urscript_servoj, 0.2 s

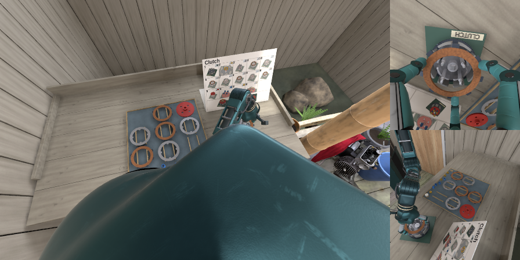R joints 80 30 84 -29 -85 -137, 110 -504 99, 0 0 -100, 63 78 0, 108, tips 0 -70 152, 51 29 152, -51 30 153. Torso joints 721. Base. Head -53 63. Camera 68 -51 776, 28 -36 -89, -79 -61 0
servoj([1.4048, 0.5245, 1.4574, -0.5047, -1.4867, -2.3856])
rq_move(68)
set_thumb([0.000, -0.070, 0.152])
set_index([0.051, 0.029, 0.152])
set_middle([-0.051, 0.030, 0.153])
set_torso([0.721])
set_base([0.000, 0.000, 0.0000])
set_head([-0.9180, 1.0966])

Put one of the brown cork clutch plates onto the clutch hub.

servoj([1.4058, 0.5114, 1.4162, -0.5073, -1.4376, -2.3595])
rq_move(94)
set_thumb([0.000, -0.058, 0.153])
set_index([0.044, 0.025, 0.152])
set_middle([-0.044, 0.026, 0.153])
set_base([0.000, 0.000, -0.0006])
set_head([-0.9157, 1.0966])
